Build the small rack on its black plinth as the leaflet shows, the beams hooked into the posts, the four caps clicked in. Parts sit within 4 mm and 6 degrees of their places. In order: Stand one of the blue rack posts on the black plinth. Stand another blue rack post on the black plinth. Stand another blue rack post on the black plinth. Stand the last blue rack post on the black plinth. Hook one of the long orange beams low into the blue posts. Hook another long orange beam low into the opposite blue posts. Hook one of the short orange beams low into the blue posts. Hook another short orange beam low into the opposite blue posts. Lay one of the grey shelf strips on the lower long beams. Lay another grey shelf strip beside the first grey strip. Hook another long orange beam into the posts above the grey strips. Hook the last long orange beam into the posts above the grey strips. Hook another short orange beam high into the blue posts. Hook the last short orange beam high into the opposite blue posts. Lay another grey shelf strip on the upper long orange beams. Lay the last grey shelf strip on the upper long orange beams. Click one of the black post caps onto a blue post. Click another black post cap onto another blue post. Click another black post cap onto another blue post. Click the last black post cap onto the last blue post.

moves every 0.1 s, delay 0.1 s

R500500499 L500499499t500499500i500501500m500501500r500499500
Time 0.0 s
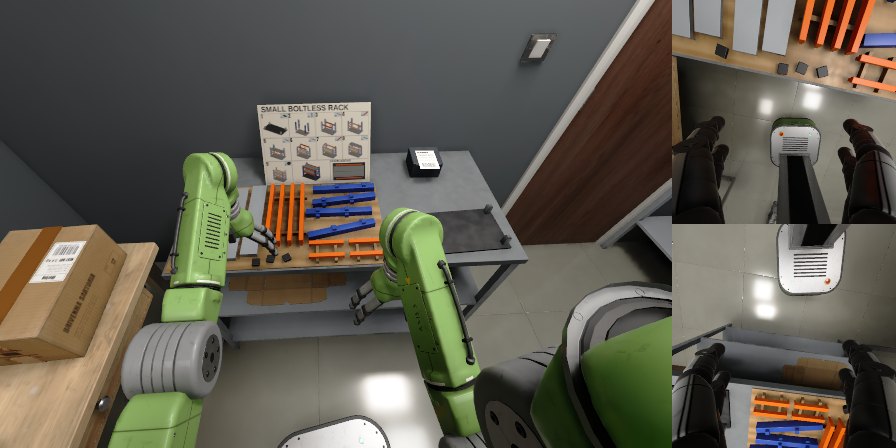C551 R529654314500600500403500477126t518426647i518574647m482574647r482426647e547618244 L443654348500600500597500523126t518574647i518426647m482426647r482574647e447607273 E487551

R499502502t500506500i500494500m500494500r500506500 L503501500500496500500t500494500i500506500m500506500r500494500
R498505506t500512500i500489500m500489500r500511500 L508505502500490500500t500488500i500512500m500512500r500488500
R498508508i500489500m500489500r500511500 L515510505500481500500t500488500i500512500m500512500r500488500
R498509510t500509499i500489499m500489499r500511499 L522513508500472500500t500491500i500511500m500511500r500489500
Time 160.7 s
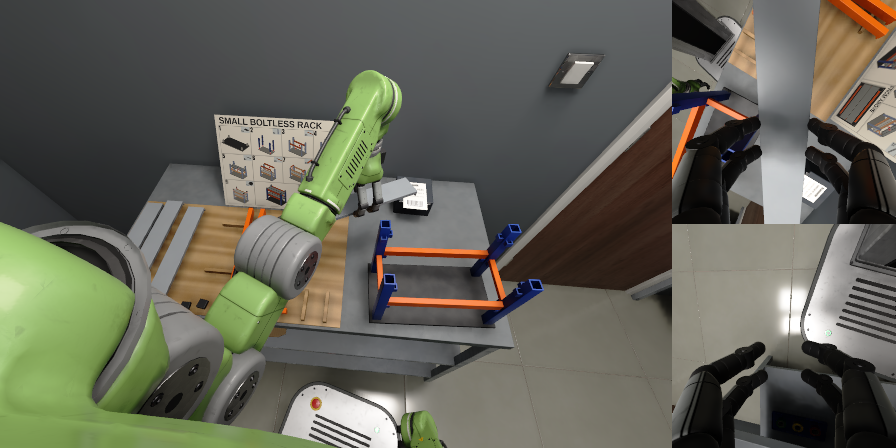C555 R563779240519598492402519502040t518472647i518528647m482528647r482472647e551649211 L518634356494600495462503593050t518533646i518466646m482467646r482533646e483591295 E520555

L547486474500512499500
L547488473500512498500
L545490473501512498500
L544492472501511498500
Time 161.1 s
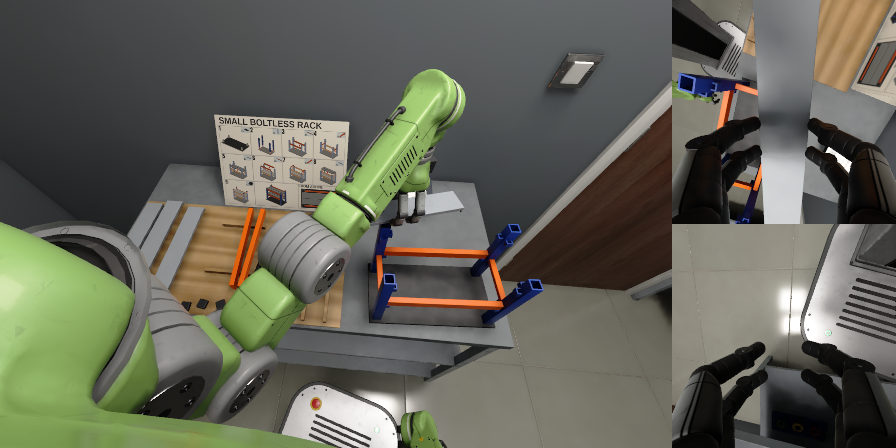C555 R563779240519598492402519502040t518472647i518528647m482528647r482472647e551649211 L539629345494600496481503598050t518533646i518466646m482467646r482533646e493588293 E520555

L544493471501511497500
L542495470501511497500e520499491
L538499472502509497500e518502491
L533505476502508496500e516507492
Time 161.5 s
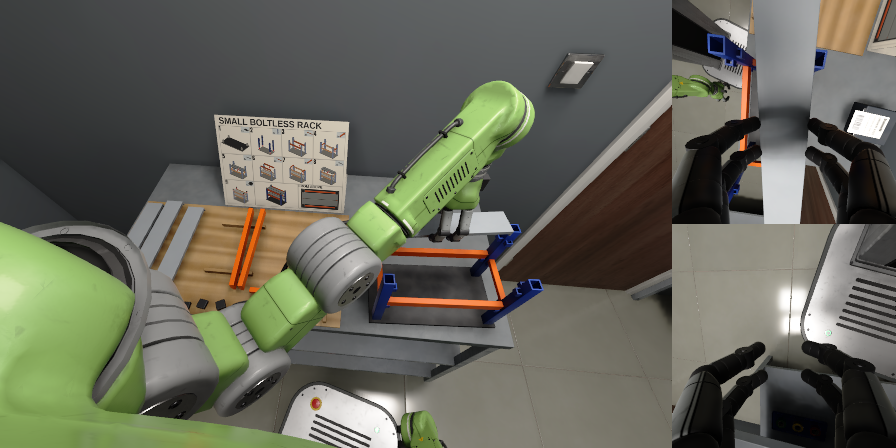C555 R562779240519598492402519502040t518472647i518528647m482528647r482472647e550649211 L558627332496600499497501600050t518533646i518466646m482467646r482533646e502587289 E520555

L521518484501505497500e509516494
Re500499503 L509531493500502498500e502522496
L502541498e498526498
L498543501
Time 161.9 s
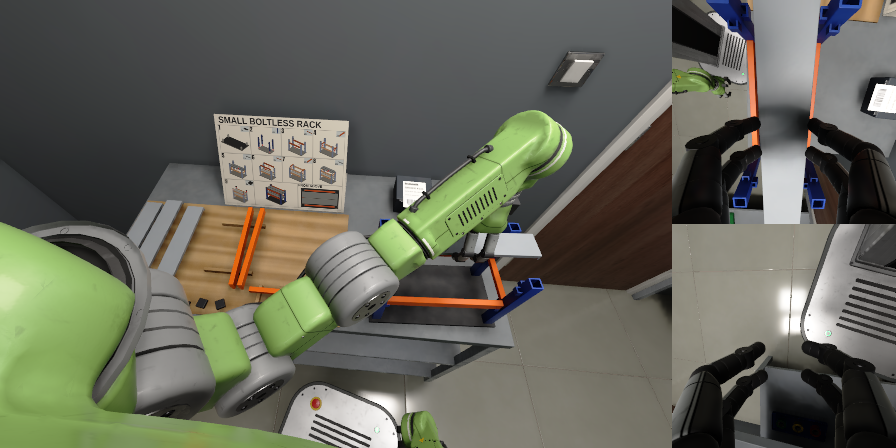C555 R562779240519598492402519502040t518472647i518528647m482528647r482472647e550649211 L567637327499600500504500600050t518533646i518466646m482467646r482533646e504595287 E520555

L497542501
L497537503
L498532506
L498527509
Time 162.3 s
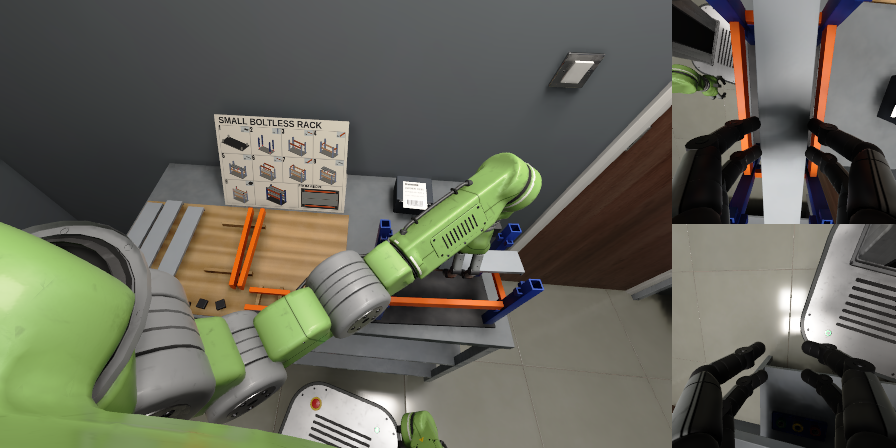C555 R563779240519598492402519502040t518472647i518528647m482528647r482472647e551649210 L567654327499600500504500600050t518533646i518466646m482467646r482533646e504605287 E520555

L498519509
L497512508
L497505505
hold
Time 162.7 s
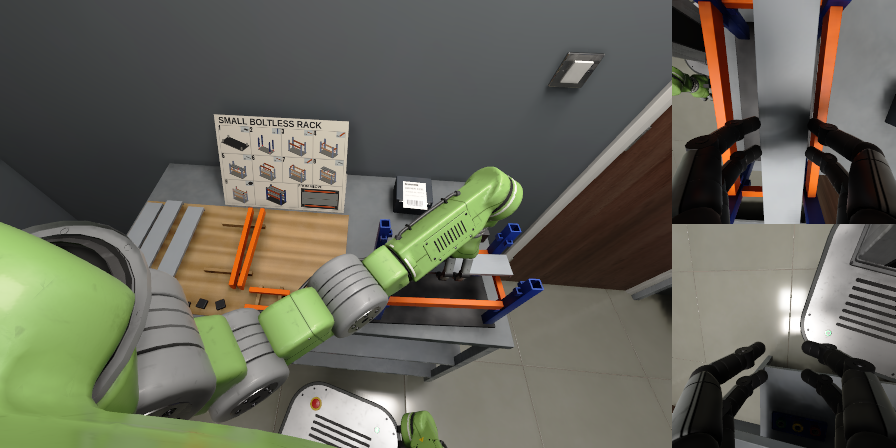C555 R562779240519598492402519502040t518472647i518528647m482528647r482472647e550649210 L567662331499600500504500600050t518533646i518466646m482467646r482533646e503608288 E520555

L498499499
hold
hold
hold
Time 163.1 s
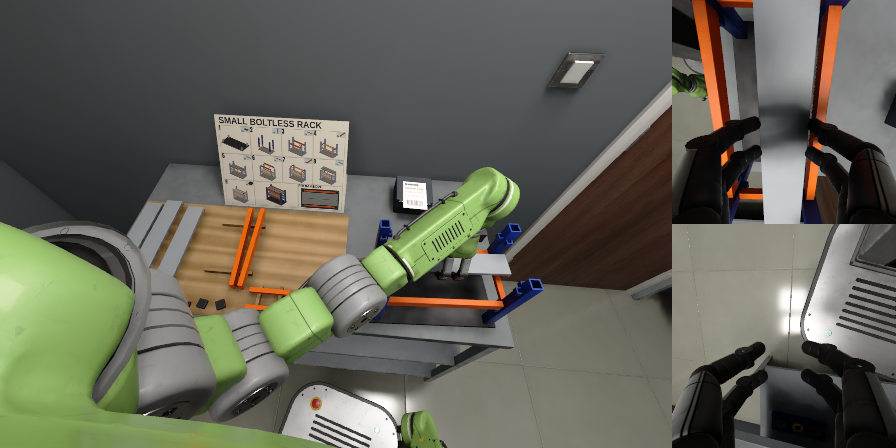C555 R562779240519598492402519502040t518472647i518528647m482528647r482472647e550649210 L567662331500600500504500600050t518533646i518466646m482467646r482533646e503608288 E520555

L498499500
hold
L498498500
L498498500
hold
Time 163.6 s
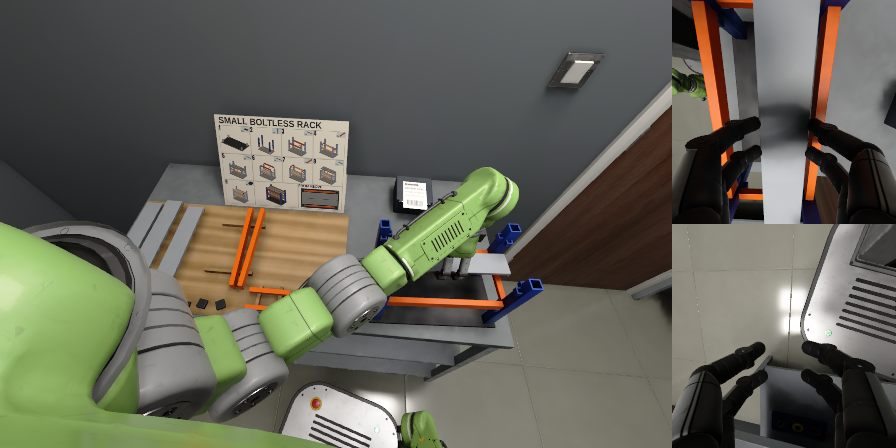C555 R562779240519598492402519502040t518472647i518528647m482528647r482472647e551649210 L566662331500600500504500600050t518533646i518466646m482467646r482533646e503608288 E520555

hold
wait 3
L499500500503501500500
L500502501505502500500
L500503501506501500500
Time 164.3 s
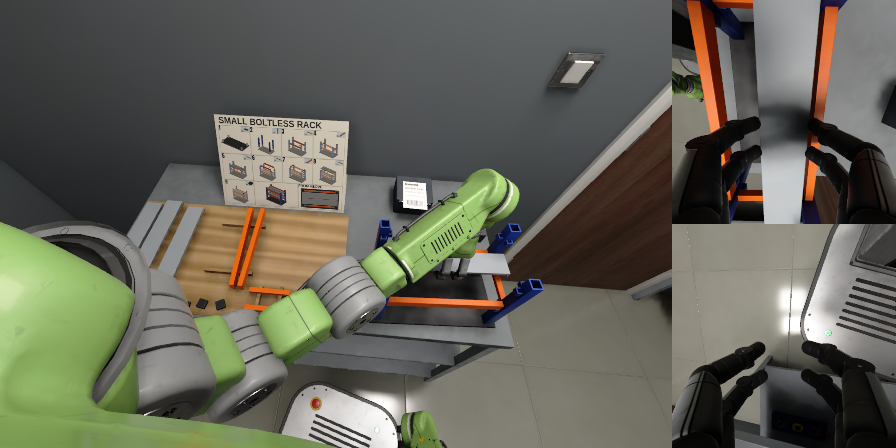C555 R562779240519598492402519502040t518472647i518528647m482528647r482472647e551649210 L567663332500600504505496600050t518533646i518466646m482467646r482533646e503609287 E520555

L500504499507500500500
L500505498507500501500
L500504499507500501500
L499504500506500500500
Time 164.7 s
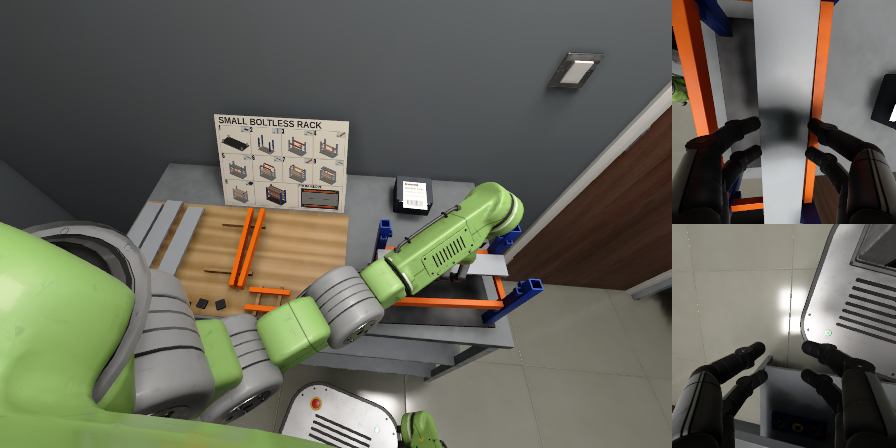C555 R562779240519598492402519502040t518472647i518528647m482528647r482472647e551649210 L567665332498599514505486599050t518533646i518466646m482467646r482533646e502612284 E520555

L499503500505500500500
L498502500503500500500
L497500500
L496498500
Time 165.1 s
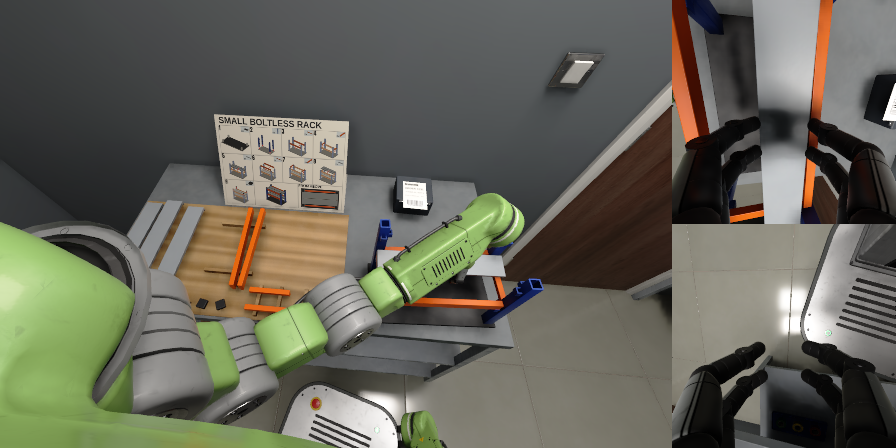C555 R562779240519598492402519502040t518472647i518528647m482528647r482472647e550649210 L567667333498598519505481598050t518533646i518466646m482467646r482533646e501614282 E520555

L496498500
L497500500
L498502499500500499500
L498502499500500498500
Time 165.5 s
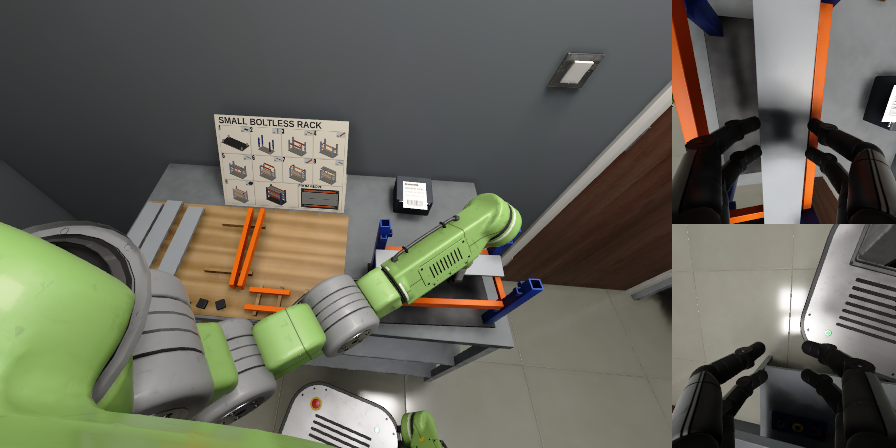C555 R562779240519598492402519502040t518472647i518528647m482528647r482472647e551649211 L566667333499598519505481598050t518533646i518466646m482467646r482533646e501615282 E520555

L498502499500500498500
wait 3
L499499500t500495499i500507499m500507499r500493499
Lt500501500i500501500m500501500r500499500
Li500499500m500499500r500501500
L499499499t500502500i500499500m500499500r500502500
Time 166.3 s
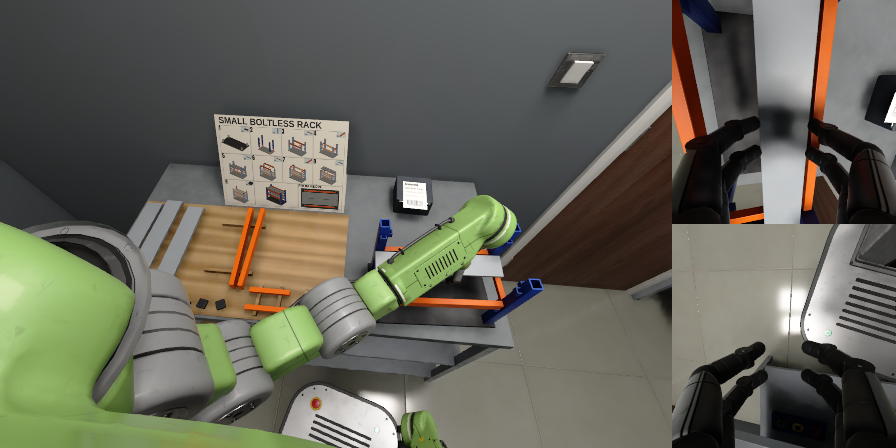C555 R562779240519598492402519502040t518472647i518528647m482528647r482472647e551649211 L566668333501598519505481598053t518534646i518465647m482466646r482534646e500616282 E520555

Lt500502500i500498500m500498500r500502500
Lt500504500i500497500m500497500r500503500
Lm500497500r500503500
Li500498500
